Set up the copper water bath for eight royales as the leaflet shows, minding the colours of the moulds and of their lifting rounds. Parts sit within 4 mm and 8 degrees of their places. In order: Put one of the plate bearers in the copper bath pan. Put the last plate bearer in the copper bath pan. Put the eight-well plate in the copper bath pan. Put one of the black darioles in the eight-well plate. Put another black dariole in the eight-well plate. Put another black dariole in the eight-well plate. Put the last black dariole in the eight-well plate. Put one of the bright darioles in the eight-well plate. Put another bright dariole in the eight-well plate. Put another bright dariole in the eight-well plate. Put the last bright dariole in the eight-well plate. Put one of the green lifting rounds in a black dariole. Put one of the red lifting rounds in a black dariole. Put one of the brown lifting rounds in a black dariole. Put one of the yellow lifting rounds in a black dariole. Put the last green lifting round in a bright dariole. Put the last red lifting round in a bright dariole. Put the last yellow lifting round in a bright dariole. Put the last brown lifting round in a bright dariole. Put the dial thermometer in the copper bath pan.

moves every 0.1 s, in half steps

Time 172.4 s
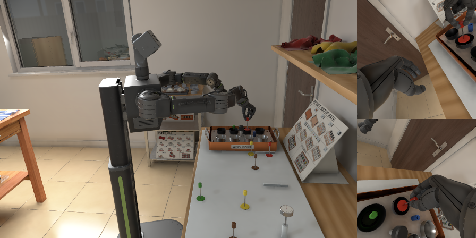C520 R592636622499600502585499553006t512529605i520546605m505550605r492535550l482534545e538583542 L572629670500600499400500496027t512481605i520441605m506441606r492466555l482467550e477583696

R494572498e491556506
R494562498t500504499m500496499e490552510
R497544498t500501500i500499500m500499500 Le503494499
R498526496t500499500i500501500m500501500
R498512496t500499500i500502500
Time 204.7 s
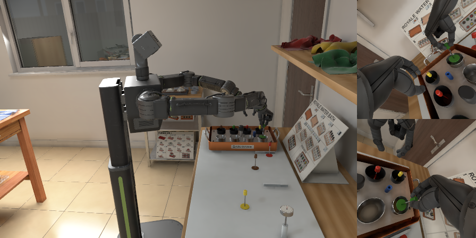C520 R607636592501600499574500567006t512529604i520546605m505550605r491536548l482535544e541580521 L597629624517598497403518514028t512481604i520441605m505440606r492466555l482468550e507583675

R496574499
R496564499t501506499i500498500
R496544499t500502500i500499500m500499500
R497526498t500499500i500501500m500501500
Rm500502500
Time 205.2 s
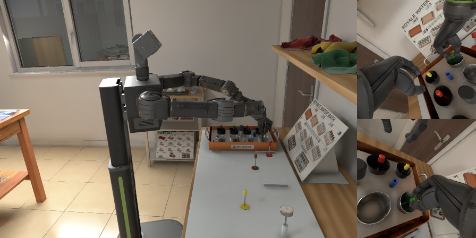C520 R607647592501600499574500567009t512527605i520547606m505551605r491536548l482535544e540586522 L597629624517598497403518514028t512481604i520441605m505440606r492466555l482468550e507583675

Rt500498500i500502500m500502500
R496500499t500498500i500503500m500502500
R496498499t500495500i500508500m500505500r500499501l500500501
R496486499t500494500i500509500m500506500r500499504l500499503
R497468498t501500500i500503500m501500500r500500503
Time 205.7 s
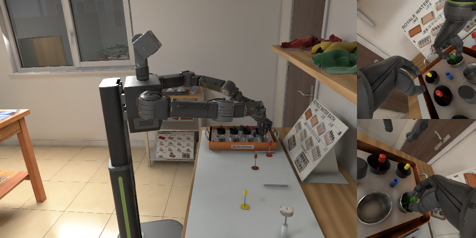C520 R607646593501600499574499567021t512522605i520556605m505557605r491535551l482534546e540586522 L597629624517598497403518514028t512481604i520441605m505440606r492466555l482468550e507583675

R493436488t501496500i500505500m500504500r500500503l500500503
R488414475m500503500l501499503 L498498496
R473420440r500500502e498448421 L499500487
R458444404l501499502 L501502469
R446474376r500500501 L509508441
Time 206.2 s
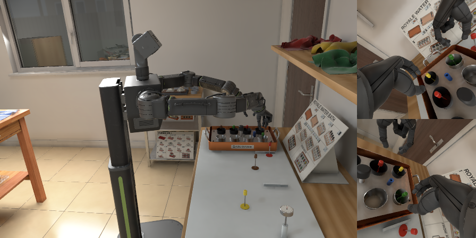C520 R603633583502600499575499567027t513519605i520559605m505559605r491535554l482533549e540578511 L597630622517598497403518514028t512481604i520441605m505440606r492466555l482468550e507583674

R442492361r500500501l500500501 L514512411
R439502358501500503500 L521516384
R438506356r500499501e444496368 L524518369
R437506358e435494374 L525518363501500498500e558514389
R435506360 L525518360e552514381
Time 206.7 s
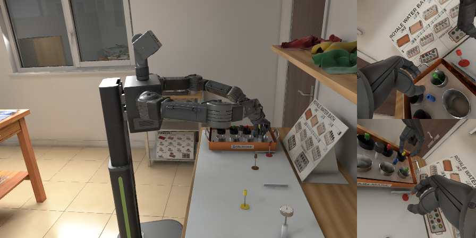C520 R592634555502600500575498567028t512519605i520559605m505559605r491534555l482533550e531576483 L602633598517599497402517514028t512481604i520441605m505440606r492466555l482468550e517586659

R437506361r500499501 L525518360e545514373
R437508361499500504500 L524518361501500498500e539514364
R437508361 L522518368e530512363
R438508359 L520516378
R437506361 L516512405
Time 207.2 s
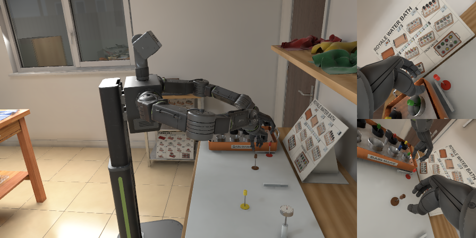C520 R580635527501600500575499567028t512519605i520559605m505559605r491533556l482533550e513577461 L607637571517599498402517514028t512481604i520441605m505440606r492466555l482468550e525588634

R437506361 L510508435
R436506363 L505504465
R436506363
R439506362
R439506362501500503500
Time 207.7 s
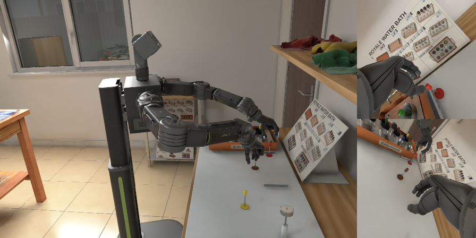C520 R568636499501600500575499567028t512519605i520559605m505559605r491533556l482533550e490579448 L608638565517598498403517514028t512481604i520441605m505440606r492466555l482468550e525589623

R438506359
R437506361
R441506366
R445504378
R456504405
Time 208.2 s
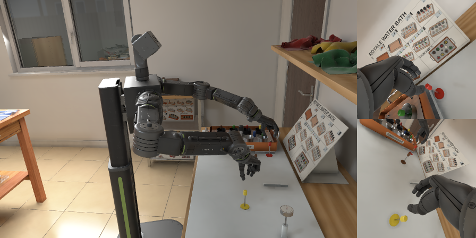C520 R557638473500600501575499567028t512519605i520559605m505559605r491533556l482533550e470579444 L608638565518598498403518514028t512481604i520441605m505440606r492466555l482468550e525589623

R468502433
R481500460
hold
hold
hold
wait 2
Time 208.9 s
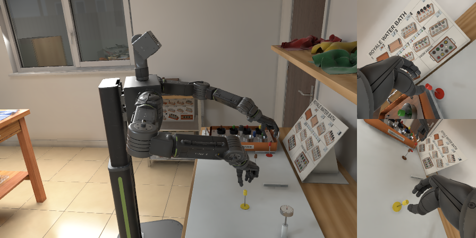C520 R554638466500600500575500567028t512519605i520559605m505559605r491533556l482533550e465579444 L609638565518598498403518514028t512481604i520441605m505440606r492466555l482468550e525589623

hold
hold
R498498503
R498498506 L497498505
hold
R498498506
hold
L496498502
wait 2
L496508502
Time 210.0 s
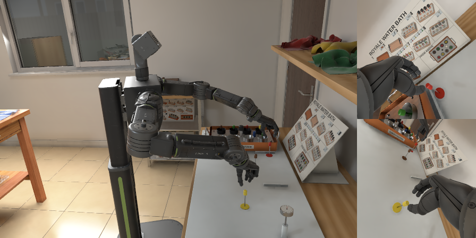C520 R554638467500600500575500567028t512519605i520559605m505559605r491533556l482533550e466579444 L608638565518598498403518514028t512481604i520441605m505440606r492466555l482468550e525589624

L496520502
L496540502
L497552501499500502500t500497500i500503500m500504500
L497552501t500495500i500506500m500506500
L496542502t500495500m500506500
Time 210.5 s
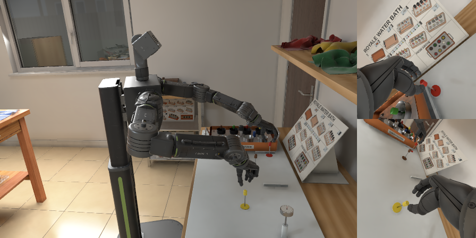C520 R554638467500600500575500567028t512519605i520559605m505559605r491533556l482533550e466579444 L608646565517599498402517514022t513479605i520443606m505444606r492466555l482468550e524594622

L496524502t500495500i500506500m500506500
L496512502t500496500i500506500m500506500
Lt500496500i500506500m500506500
Lt500496500i500506500m500506500
Lt500499500i500506500m500506500
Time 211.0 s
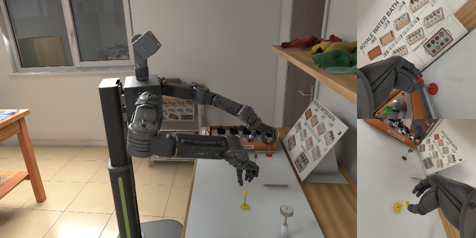C520 R554638467500600500575500567028t512519605i520559605m505559605r491533556l482533550e466579444 L608649565517599497402517514009t513474605i520452606m506452606r492466555l482468550e524595621

Lt500497499i499502499m500502499
Lt501492497i499503498m499503497r500500499l500499499
Lt501490497r500500497l501500498
Lt501490498i499504499m500504498l501500498
Ll500500498
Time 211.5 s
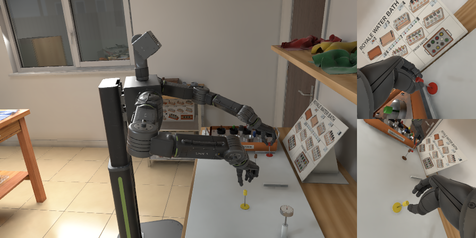C520 R554638467500600500575500567028t512519605i520559605m505559605r491533556l482533550e466579444 L608649565517599497402517514007t513472604i520452606m505453605r492466553l483467548e524595621

Lt500492498i499505498m500505498r500500498l500500498
Lr500500498l500500498
hold
Lr499499498l500499498
L498494503
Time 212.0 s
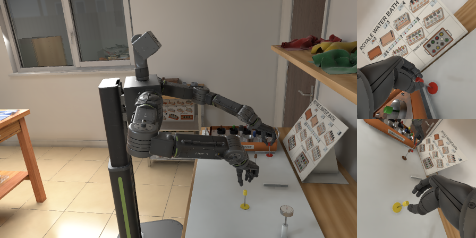C520 R554638467500600500575500567028t512519605i520559605m505559605r491533556l482533550e466579444 L608649565517599497402517514007t512472605i520453605m505453606r492466550l482467545e524595621

L496490502
L496480502
L496468502i499504499r500499499l500499499
L491442506e508464517
Re502506501 L479420513
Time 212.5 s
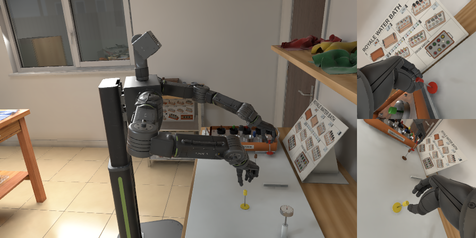C520 R554638467500600500575500567028t512519605i520559605m505559605r491533556l482533550e466579444 L608645565517599497402517514007t512473605i520453606m505453605r491465549l482465544e524593623

L454412529501500503500
R496498502 L426418544
L404440560
L387464571
L379482575501500506500
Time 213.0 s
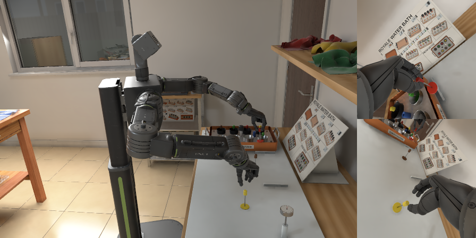C520 R554638467500600500575500567028t512519605i520559605m505559605r491533556l482533550e465580444 L595631574517599498402517514007t512473605i520453606m505453605r492465548l482465543e523585643

L376490576e462488614
L376494576
L376494576501500506500
L376496576e447482597
L377494574501500506500e446466587
